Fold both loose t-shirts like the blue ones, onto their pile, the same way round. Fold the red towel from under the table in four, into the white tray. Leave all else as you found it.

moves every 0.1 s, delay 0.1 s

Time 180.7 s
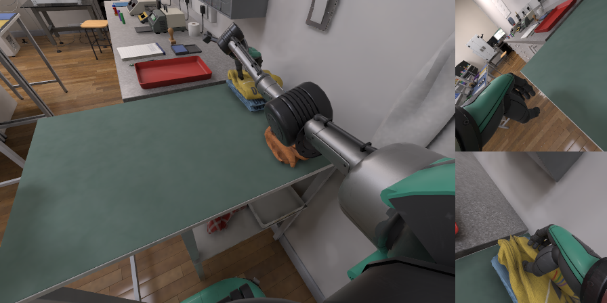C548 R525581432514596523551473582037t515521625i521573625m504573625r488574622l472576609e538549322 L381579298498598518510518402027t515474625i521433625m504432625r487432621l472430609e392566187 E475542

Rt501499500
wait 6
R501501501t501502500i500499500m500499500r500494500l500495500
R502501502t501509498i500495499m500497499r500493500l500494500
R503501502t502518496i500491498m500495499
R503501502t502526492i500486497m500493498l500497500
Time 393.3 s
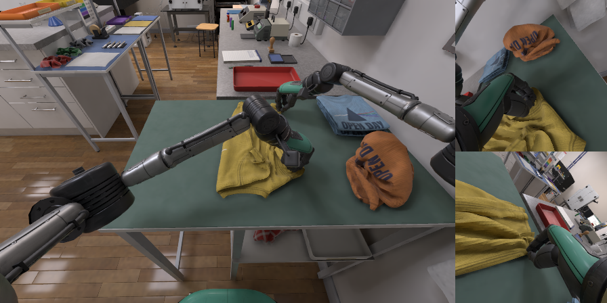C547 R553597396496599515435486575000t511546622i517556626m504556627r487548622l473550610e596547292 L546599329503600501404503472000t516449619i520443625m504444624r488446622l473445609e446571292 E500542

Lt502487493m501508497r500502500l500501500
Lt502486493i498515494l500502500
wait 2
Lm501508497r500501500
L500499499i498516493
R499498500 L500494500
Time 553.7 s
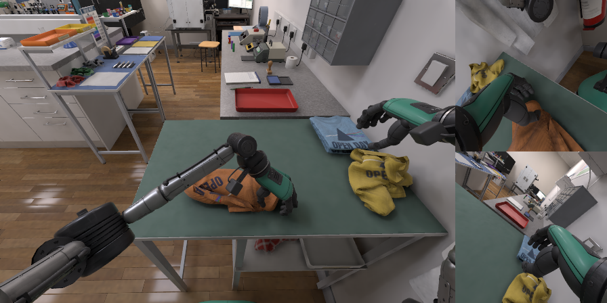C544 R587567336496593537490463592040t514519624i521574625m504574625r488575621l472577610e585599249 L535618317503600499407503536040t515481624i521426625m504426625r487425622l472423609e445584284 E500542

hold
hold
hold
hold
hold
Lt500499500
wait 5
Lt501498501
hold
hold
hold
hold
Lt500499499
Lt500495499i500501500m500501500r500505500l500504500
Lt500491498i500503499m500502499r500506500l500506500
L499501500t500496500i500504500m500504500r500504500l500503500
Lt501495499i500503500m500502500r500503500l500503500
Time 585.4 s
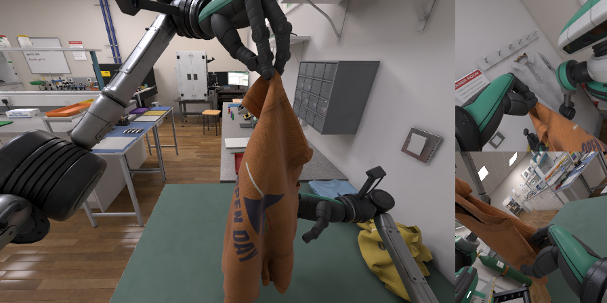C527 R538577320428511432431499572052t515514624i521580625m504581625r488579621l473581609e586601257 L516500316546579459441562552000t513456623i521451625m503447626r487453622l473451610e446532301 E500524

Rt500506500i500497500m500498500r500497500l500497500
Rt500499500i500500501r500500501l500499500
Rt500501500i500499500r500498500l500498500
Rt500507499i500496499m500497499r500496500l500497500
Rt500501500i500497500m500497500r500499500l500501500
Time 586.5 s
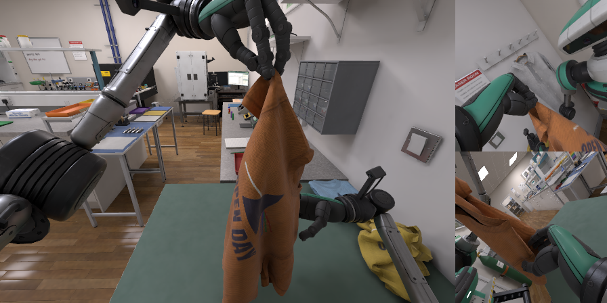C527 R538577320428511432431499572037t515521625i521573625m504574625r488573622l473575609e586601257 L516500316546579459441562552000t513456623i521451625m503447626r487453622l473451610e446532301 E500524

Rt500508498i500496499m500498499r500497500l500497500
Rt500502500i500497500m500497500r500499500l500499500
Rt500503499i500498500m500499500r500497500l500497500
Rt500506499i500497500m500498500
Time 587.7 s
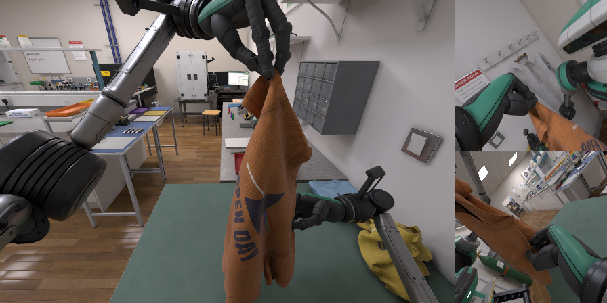C527 R537576320428511432431499572000t517546619i521560624m504562623r488562622l472564609e586602257 L516500316546579459441562552000t513456623i521451625m503447626r487453622l473451610e446532301 E500524

Rt502513494i499488496m501495499r500497500l500497500
Rt502515493i499486495m501496499r500497500l500497500
R500499500m500496499
Ri500485495m500496499
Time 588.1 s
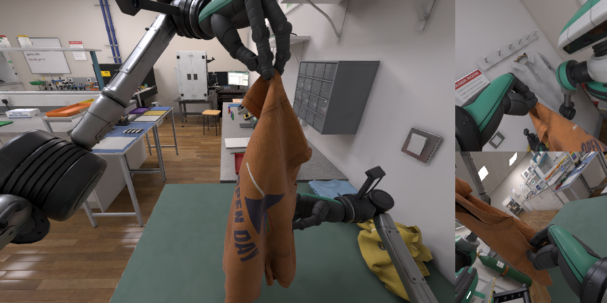C527 R537576320428511432431499572000t516547619i521560624m504559623r488558622l472560609e586602257 L516500316546579459441562552000t513456623i521451625m503447626r487453622l473451610e446532301 E500524

Rt502516493r500499500l500499500
Rt502516492i500484494m500495498r500499500l500499500
Rt502517492m500495499r500498500l500498500
Ri498483494
hold
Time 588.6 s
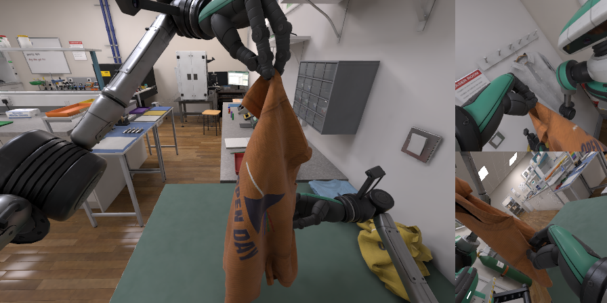C527 R537576320428511432431499572000t517548620i522561625m504557624r488555622l472557609e586601257 L516500316546579459441562552000t513456623i521451625m503447626r487453622l473451610e446532301 E500524

Rt502517491m501495498r500499500l500499500
Rt502518491i498482493r500498500l500498500
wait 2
Ri500481493
hold
Rm500495498
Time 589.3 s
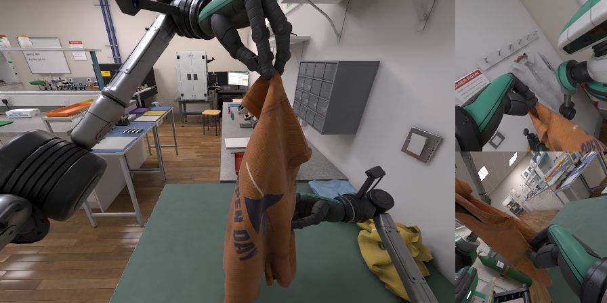C527 R537576320428511432431499572000t516548620i521561626m504556624r488553622l472555609e586601257 L516500316546579459441562552000t513456623i521451625m503447626r487453622l473451610e446532301 E500524

hold
Rm500494498
Rt502519491
hold
Rt502519490r500499500l500499500
Ri497480492m500494497
R500498501501501500500t502519490 L499500501500498500500
R503492506506503498500r500499500 L493500505500493500500
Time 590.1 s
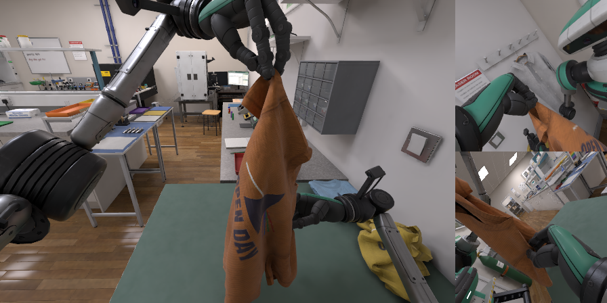C527 R537576320428511432431499573000t516548621i521561626m504556624r488553622l472555609e586601257 L516500316546579459441562552000t513456623i521451625m503447626r487453622l473451610e446532301 E500524

R506487510511505497500 L488500509500488499500
R507485511513505496500 L485501511500485498500
R507485511512506496500 L485501511499485498500
R507485512512506496500 L486500511499486498500
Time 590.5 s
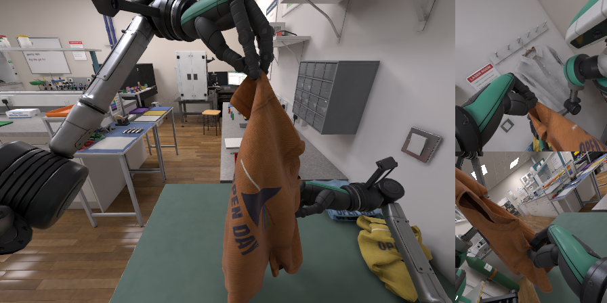C527 R540571325424525440436491576000t515548621i520561626m503556624r488552622l472554609e588600259 L511500320554578468433563540000t513456623i521451625m503447626r487453622l473451610e439536301 E500524

R507485511512505496500 L488500510500486499500
R507485511513505497500 L488501510500485499500
R507486511513506497500 L487501510499485498500
R506486511512506496500 L486501510499486498500e476507492
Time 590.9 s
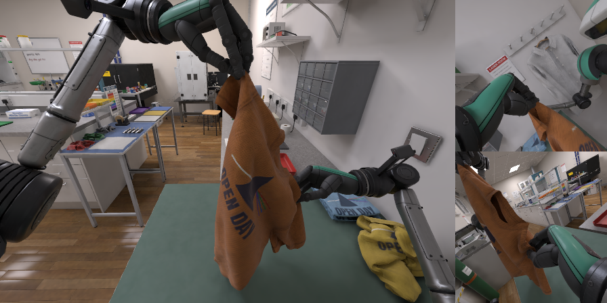C527 R543566330421539452442479579000t515548621i520561626m503556624r488552622l472554609e590597263 L506501326562576480428565524000t513456623i521451625m503448626r487453622l473451610e428540299 E500524

R506485511512506496500 L486500510500486498500
R507485511513506496500 L487501511500485499500
R506485511512506496500 L487501511499485499500
R504483511511507496500 L486501511500486499500
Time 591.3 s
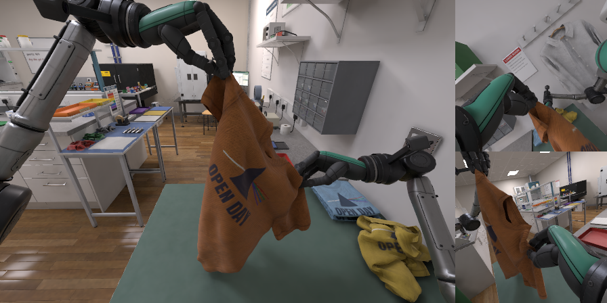C527 R546560336420552468447467579000t515548621i520561626m503556624r488552622l472554609e592594265 L500501331566575494426566507000t513456623i521451625m503448626r487453622l473451610e419543295 E500524

R502481511510508495500 L485502512501485499500
R502479511510509495500 L484502513501485499500
R501479510510509495500 L484501513500485498500
R501480510510509494500 L485502513500485498500
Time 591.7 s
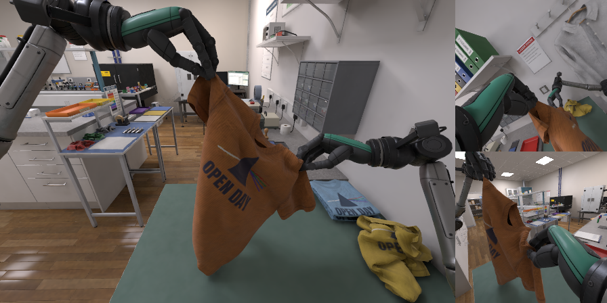C527 R547552342422561487454459579000t515548621i520561626m503556624r488552622l472554609e593591268 L493502337567574509427568491000t514455623i521450625m503448626r487453622l473451610e410545290 E500524

R501481511510509494500 L485502513500485499500e480499486
R501480511510509495500 L485502513500485499500e481498486
R501480511509508495500 L485502512501484499500
R501480511509508495500 L485502512501484499500
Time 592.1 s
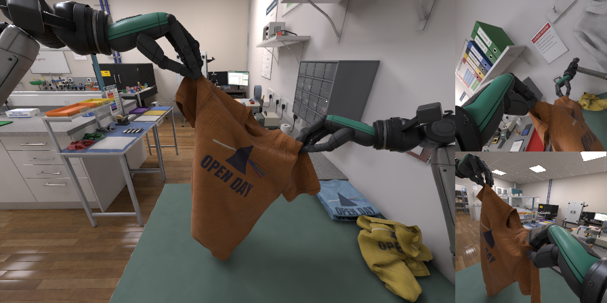C527 R547543347427568506461451578000t515548621i520561626m503556624r488552622l472554609e595587271 L486503343565572525433569474000t514455623i521450625m503448626r487453622l473451610e402546284 E500524

R501480511510509494500 L485502513501485499500
R501481511510509494500 L486502514500485499500
R500480511510509495500 L486502513500485499500
R497478510509511494500 L487502512501485499500
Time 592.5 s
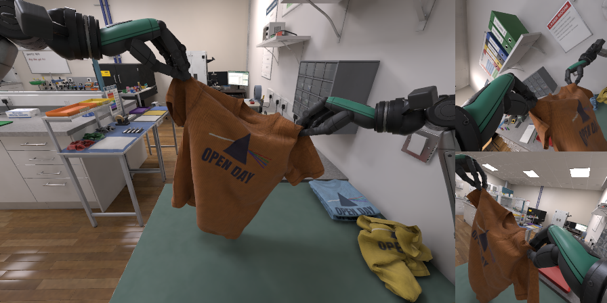C527 R548535353435572525466443575000t515548621i520561626m503556624r488552622l472554609e597583274 L480504350558571540441570460000t514455623i521450625m503448626r487453622l473451610e396545279 E500524

R494477510507512494500 L487503512501484500500
R493476510507512494500 L487502511501484500500
R493476510507512494500 L488502511501485499500
R494476510507512494500 L487502511501485499500
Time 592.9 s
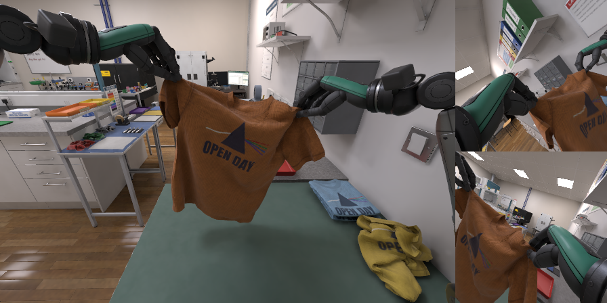C527 R546525358448573544474437573000t515548621i520561626m503556624r488552622l472554609e597578278 L474505356548570553453571448000t514455623i521450625m503448626r487453622l473451610e392544275 E500524

R494476510507511494500 L488502512501485500500
R493476510507511493500 L488502512501484500500
R493477511507512493500 L488503512501484500500
R493476511507512494500 L487502511502485499500
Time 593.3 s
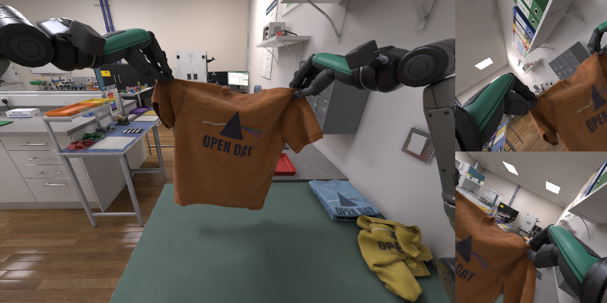C527 R543513364467572561481432570000t515548621i520561626m503556624r488552622l472554609e595568286 L467506362533569565468573439000t514455623i521450625m503448626r487453622l473451610e391543273 E500524

R493476510507512494500 L488502511502485499500
R493476510507512494500 L488503512501484500500
R494480509506510494500 L490502511501486500500e504497505
R497488505504505497500 L494500506
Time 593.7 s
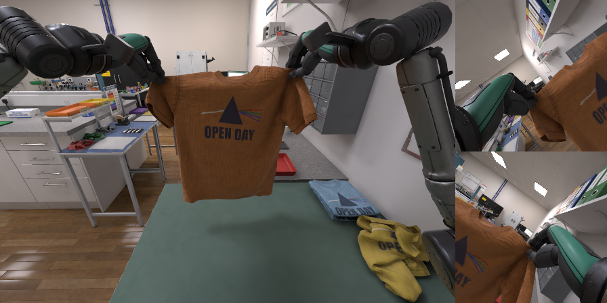C527 R541503369484568572486427566000t515548621i520561626m503556624r488552622l472554609e591560292 L461507367519567572483574435000t514455623i521450625m503448626r487453622l473451610e393543275 E500524

L498500501500498500500
hold
L501499499
R500500500
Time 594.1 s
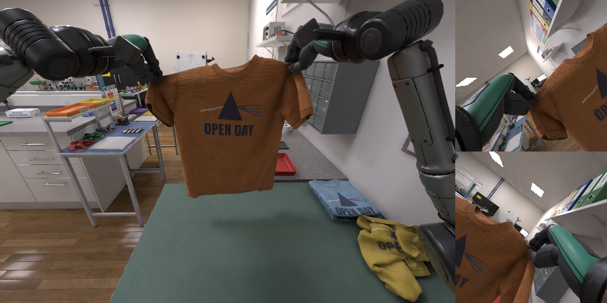C527 R541502370485567573486426566000t515548621i520561626m503556624r488552622l472554609e590559292 L460507368517567572484574435000t514455623i521450625m503448626r487453622l473451610e392543275 E500524

hold
hold
hold
hold
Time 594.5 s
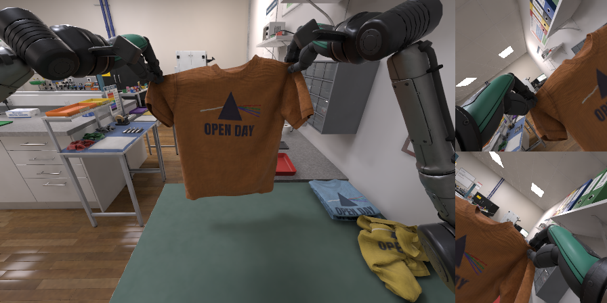C527 R541503370485567573486426565000t515548621i520561626m503556624r488552622l472554609e590559292 L461507368517567572484574435000t514455623i521450625m503448626r487453622l473451610e393542275 E500524

hold
hold
hold
hold
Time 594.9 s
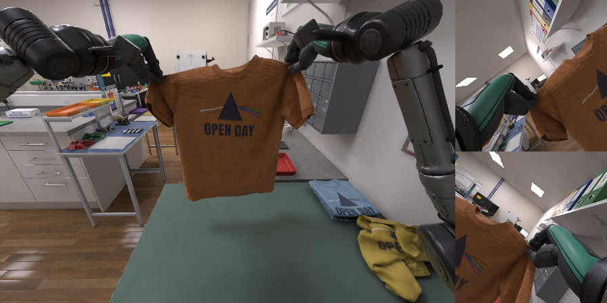C527 R541503370485567573486426565000t515548621i520561626m503556624r488552622l472554609e590559292 L461507368517567572484574435000t514455623i521450625m503448626r487453622l473451610e392543275 E500524

hold
hold
hold
hold
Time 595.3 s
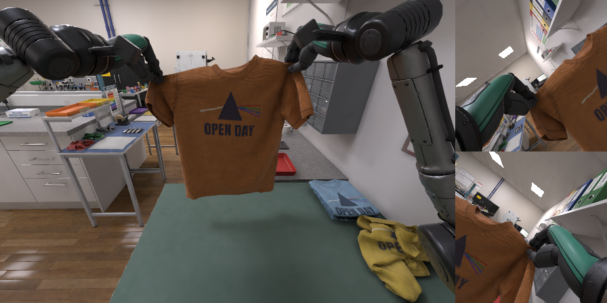C527 R541503370485567573486426565000t515548621i520561626m503556624r488552622l472554609e590559292 L461507368517567572484574435000t514455623i521450625m503448626r487453622l473451610e392543275 E500524

hold
hold
hold
hold
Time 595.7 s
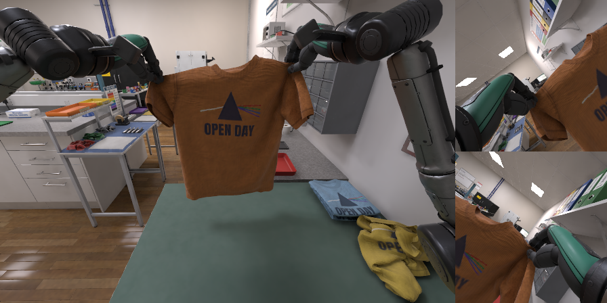C527 R541503370485567573486426565000t515548621i520561626m503556624r488552622l472554609e590559292 L461507368517567572484574435000t514455623i521450625m503448626r487453622l473451610e392543275 E500524

hold
hold
hold
hold
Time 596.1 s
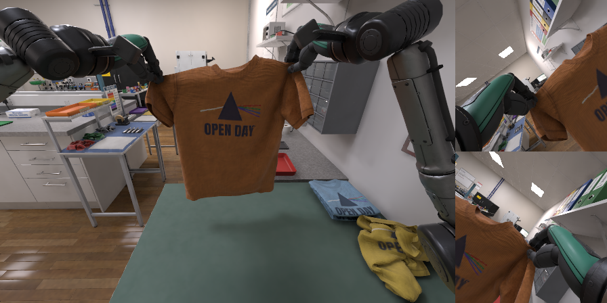C527 R541503370485567573486426565000t515548621i520561626m503556624r488552622l472554609e590559292 L461507368517567572484574435000t514455623i521450625m503448626r487453622l473451610e392543275 E500524

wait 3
R500501499e499500499 L500501500e500499499
Re500499496 Le499496497
Re502496494 Le498492494
Re503495492 Le497490493
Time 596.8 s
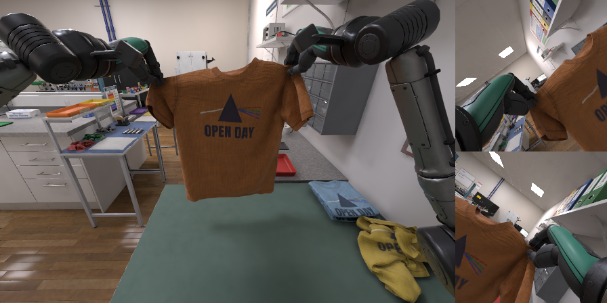C526 R541504370485567573486426566000t515548621i520561626m503556624r488552622l472554609e590561291 L461509368517567572484574435000t514455623i521450625m503448626r487453622l473451610e392543275 E500524

R500500500e503495492 L500500499e497491493
R500499500e502495493 Le498492495
R500500500e501497496 L500500500
hold
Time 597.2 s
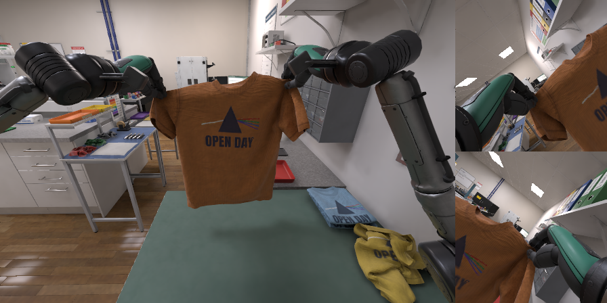C525 R541511372485567573486426565000t515548621i520561626m503556624r488552622l472554609e592566290 L461516370517567572484574435000t514455623i521450625m503448626r487453622l473451610e391546274 E500524

hold
hold
hold
hold
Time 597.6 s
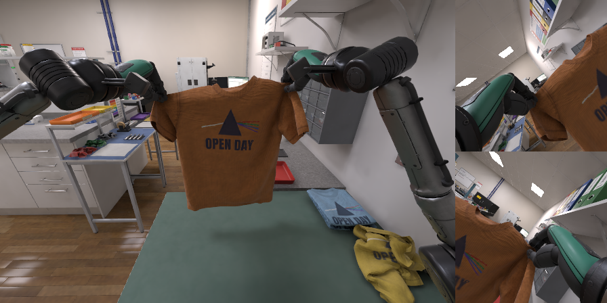C525 R541512372485567573486426566000t515548621i520561626m503556624r488552622l472554609e592566290 L461516370517567572484574435000t514455623i521450625m503448626r487453622l473451610e391546274 E500524

hold
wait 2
R500500502 L500500502
R500505511 L500502511500499500500
R501510522500499500500 L500505522500497500500
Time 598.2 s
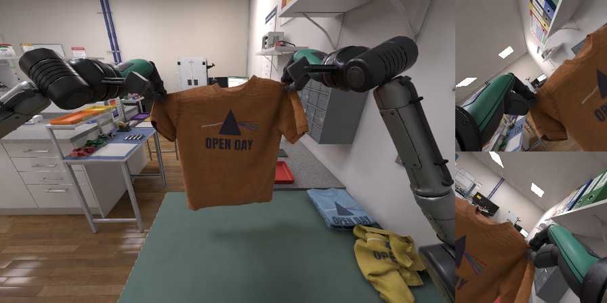C525 R541511372485567573486426565000t515548621i520561626m503556624r488552622l472554609e592566290 L461516370517567572484574435000t514455623i521450625m503448626r487453622l473451610e391546274 E500524

R501512528500498500500 L499507529500497500500
R501512529500497500500 L500507530501497500500
R500512528 L500506528501497500500
R500511527500498500500 L499506527500497500500
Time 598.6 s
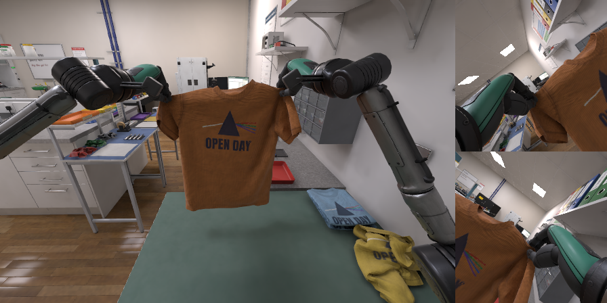C525 R541516383483567572484426565000t515548621i520561626m503556624r488552622l472554609e590566290 L460519381515567573487574434000t514455623i521450625m503448626r487453622l473451610e396548279 E500524

R500511527501498500500 L499505526500497500500
R500511526501498500500 L500506526501497500500e513499511
R500513523 L500509523
R501513519 L499512520
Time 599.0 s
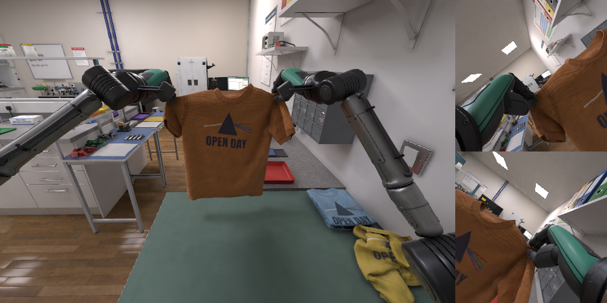C525 R541522396481567572482426565000t515548621i520561626m503556624r488552622l472554609e586566292 L460522393512567573490574434000t514455623i521450625m503448626r487453622l473451610e403548285 E500524

R500513517 L499514517
R499512516 L500512516
R499512516 L499512517
R500513517 L500513517
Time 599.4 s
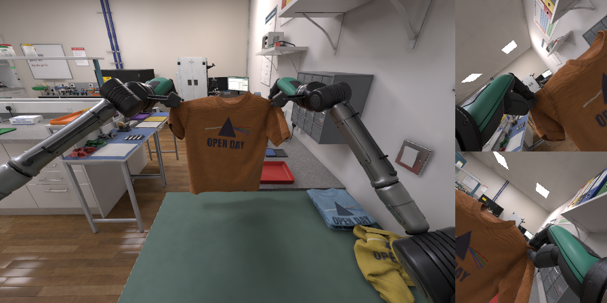C525 R541528404481567572482426565000t515548621i520561626m503556624r488552622l472554609e584565293 L460528402511567573490574434000t514455623i521450625m503448626r487453622l473451610e406550288 E500524

R500513517 L500513517
R500513517 L500512517
R500513517 L499512517
R500512516 L500511516
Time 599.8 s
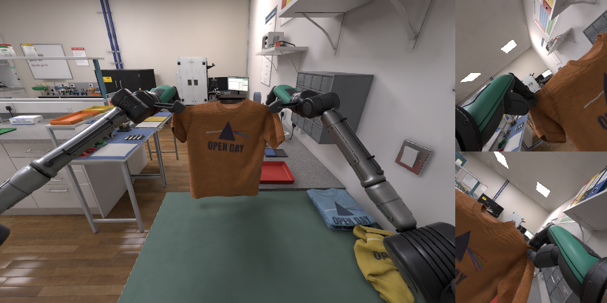C525 R540533412481567572482426565000t515548621i520561626m503556624r488552622l472554609e581565295 L459534410511567573490574434000t514455623i521450625m503448626r487453622l473451610e411551290 E500524

R500507509 L500507509
hold
L499499499
R500499499
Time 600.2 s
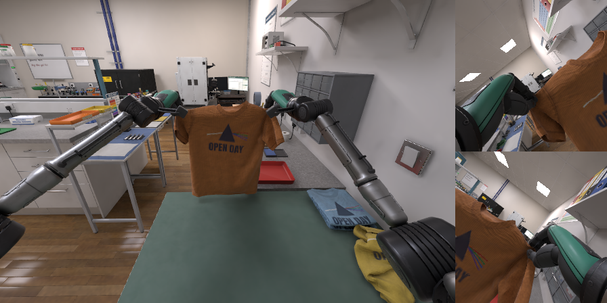C525 R540537416481567572482426565000t515548621i520561626m503556624r488552622l472554609e579564296 L459537414511567573490574434000t514455623i521450625m503448626r487453622l473451610e414552292 E500524

hold
L500499500
hold
hold
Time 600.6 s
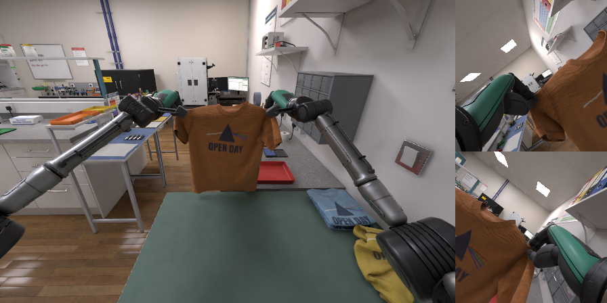C525 R540537416481567572482426564000t515548621i520561626m503556624r488552622l472554609e579564296 L459537414511567574490574434000t514455623i521450625m503448626r487453622l473451610e414552292 E500524

L500498500
hold
hold
hold
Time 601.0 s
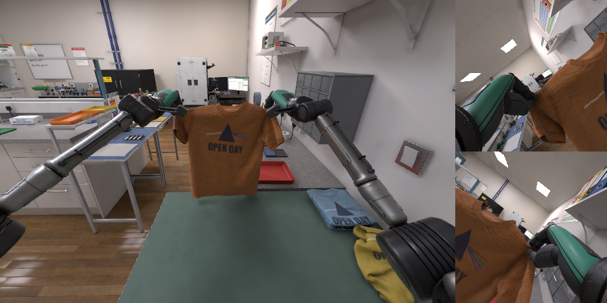C525 R540537416481567572482426564000t515548621i520561626m503556624r488552622l472554609e579564296 L459537414511567574490574434000t514455623i521450625m503448626r487453622l473451610e414552292 E500524

hold
hold
hold
hold
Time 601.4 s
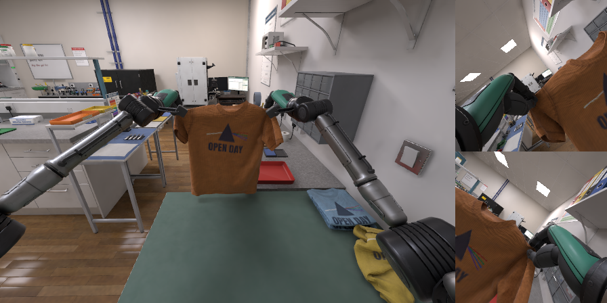C525 R540537416481567572482426564000t515548621i520561626m503556624r488552622l472554609e579564296 L459537414511567574490574434000t514455623i521450625m503448626r487453622l473451610e414552292 E500524

hold
hold
hold
hold
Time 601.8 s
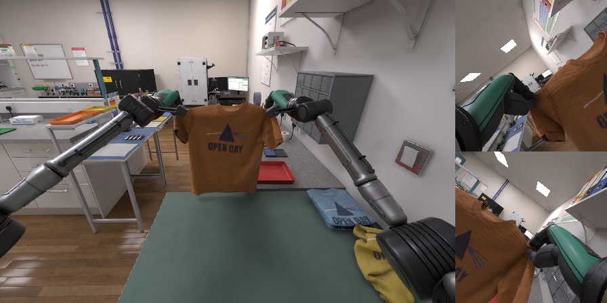C525 R540537416481567572482426564000t515548621i520561626m503556624r488552622l472554609e579564296 L459537414511567574490574434000t514455623i521450625m503448626r487453622l473451610e414552292 E500524

hold
hold
hold
hold
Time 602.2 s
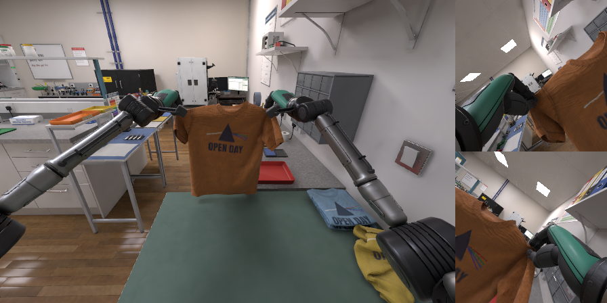C525 R540537416481567572482426564000t515548621i520561626m503556624r488552622l472554609e579564296 L459537414511567574490574434000t514455623i521450625m503448626r487453622l473451610e414552292 E500524

hold
hold
hold
hold
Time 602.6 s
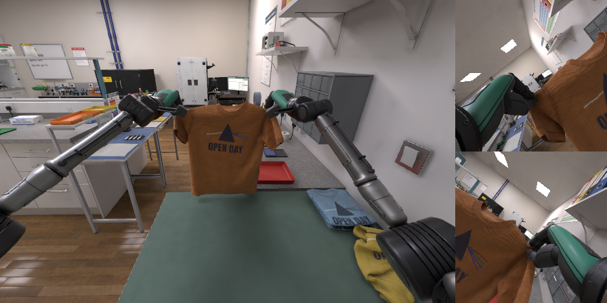C525 R540537416481567572482426564000t515548621i520561626m503556624r488552622l472554609e579564296 L459537414511567574490574434000t514455623i521450625m503448626r487453622l473451610e414552292 E500524

hold
hold
hold
E500503
E500521
